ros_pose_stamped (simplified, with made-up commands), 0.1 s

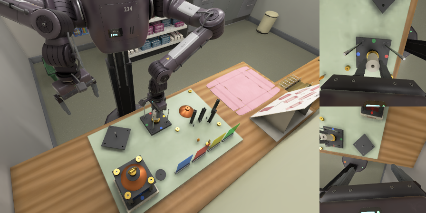R 403 -249 322, 0 0 -100, 41 -91 0, 110. L 406 63 99, 0 -1 -100, -99 -15 0, 36. Base. Camera 880 -174 818, -55 30 -78, 41 91 6
right_pose: {position: {x: 0.4026, y: -0.2488, z: 0.3221}, orientation: {x: -0.978, y: -0.208, z: -0.002, w: 0.000}}
right_gripper: {position: 0.1100}
left_pose: {position: {x: 0.4062, y: 0.0628, z: 0.0990}, orientation: {x: 0.757, y: -0.653, z: 0.002, w: 0.003}}
left_gripper: {position: 0.0361}
base: {forward: 0.0000, left: 0.0000, turn_left: 0.000}

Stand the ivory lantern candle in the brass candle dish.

left_pose: {position: {x: 0.4065, y: 0.0633, z: 0.0963}, orientation: {x: 0.757, y: -0.653, z: 0.002, w: 0.003}}
left_gripper: {position: 0.0323}
base: {forward: 0.0001, left: 0.0000, turn_left: 0.000}
